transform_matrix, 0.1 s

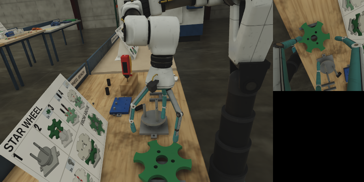R 311 210 136, 8 8 -99, 75 -67 1, 134, tips 0 -74 199, 64 37 199, -64 37 200. Base. Camera 265 684 515, 19 -87 -45, -98 -17 -9
matrix: 0.660 0.747 0.084 0.311 0.742 -0.665 0.082 0.210 0.117 0.008 -0.993 0.136; gripper: 0.134; thumb: 0.000 -0.074 0.199; index: 0.064 0.037 0.199; middle: -0.064 0.037 0.200
base: 0.000 0.000 0.000

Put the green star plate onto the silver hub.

matrix: 0.584 0.812 0.007 0.299 0.812 -0.584 0.006 0.240 0.009 0.002 -1.000 0.094; gripper: 0.135; index: 0.065 0.037 0.200; middle: -0.063 0.037 0.200
